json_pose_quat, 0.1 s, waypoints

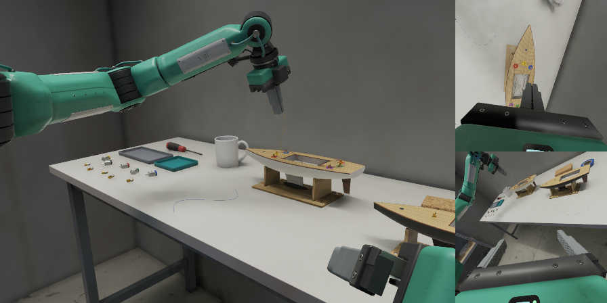R 608 -66 975, -2 90 -43, 89 -18 -42, 110. L 593 632 1025, 26 25 -93, 65 66 36, 1. Camera 477 -300 1153, -2 97 -25, 100 1 -4
{"right": {"position": [0.608, -0.066, 0.975], "rotation": [0.458, -0.719, -0.446, -0.272], "gripper": 0.110}, "left": {"position": [0.593, 0.632, 1.025], "rotation": [0.074, 0.373, 0.909, 0.170], "gripper": 0.001}}

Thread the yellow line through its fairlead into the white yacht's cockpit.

{"right": {"position": [0.608, -0.065, 0.975], "rotation": [0.458, -0.719, -0.446, -0.273]}, "left": {"position": [0.555, 0.669, 0.953], "rotation": [0.060, 0.375, 0.915, 0.134], "gripper": 0.005}}
